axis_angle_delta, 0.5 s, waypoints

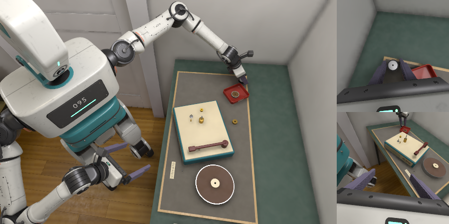R 328 35 167, -4 71 -71, 100 6 0, 128. L 350 775 30, 26 44 -86, 86 -51 0, 48. Base. Camera 642 -14 963, -40 31 -86, 68 73 -6

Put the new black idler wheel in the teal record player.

right rotation: 0.93 -0.26 0.25 0.3
left position: 0.0 -0.7 2.8; rotation: -0.19 -0.05 -0.98 0.1; gripper: 3.1
base: -0.1 0.0 0.0
